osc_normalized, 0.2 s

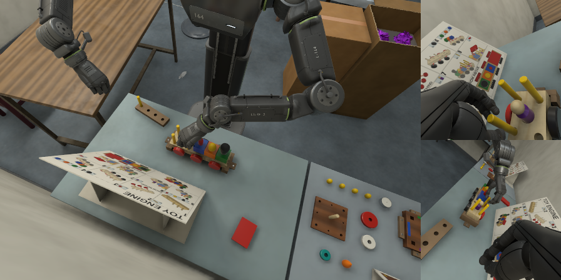R 452 -269 207, 0 0 -100, 26 97 0, 0, tips 9 38 102, 19 40 105, 6 37 57, -8 34 51, -18 33 46. L 473 48 109, 2 -4 -100, -70 71 -4, 19, tips 13 -23 104, 20 -55 105, 6 -55 105, -9 -34 52, -18 -33 47. Base. Camera 780 215 801, -44 -12 -89, -38 92 6

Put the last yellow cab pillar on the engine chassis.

[0.000, 0.000, 0.000, 0.000, 0.000, 0.000, 1.00, 0.000, 0.000, 0.000, 0.000, 0.000, 0.000, 0.000, 0.000, 0.000, 0.000, 0.000, 0.000, 0.000, 0.000, 0.000, 0.000, 0.000, 0.071, 0.000, 0.000, 0.000, 0.50, 0.000, 0.000, 0.000, 0.000, 0.000, 0.000, 0.000, -0.007, -0.001, 0.000, -0.001, 0.013, 0.000, 0.000, 0.000, 0.000, 0.000, 0.000]
